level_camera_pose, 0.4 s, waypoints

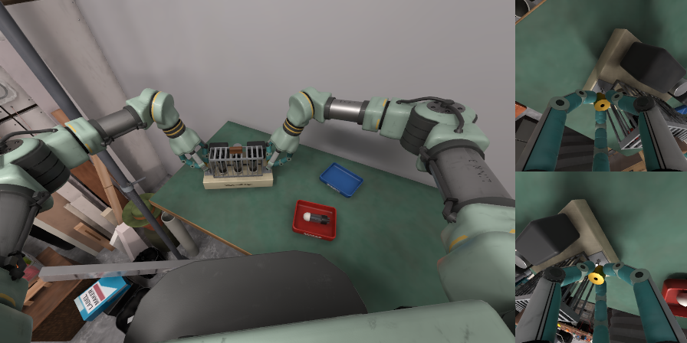R 54 521 478, -33 95 -3, 52 16 -84, 19, tips 0 -19 146, 10 6 145, -19 11 146. L -190 517 467, 30 95 1, 44 -14 89, 20, tips 0 16 147, 13 -9 146, -18 -11 147. Base. Head -6 50. Camera 608, 0 77 64, 100 0 0
R513630370467595497552516416019t500500500i500500500m500500500 L453629367530595501544486589020t500500500i500500500m500500500 B500500500 E500500

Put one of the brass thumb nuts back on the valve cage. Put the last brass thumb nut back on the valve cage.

R511631371466594497552515416004t500508497i495495497m507494496 L455630368530595500544486589005t500490496i491504495m512509494
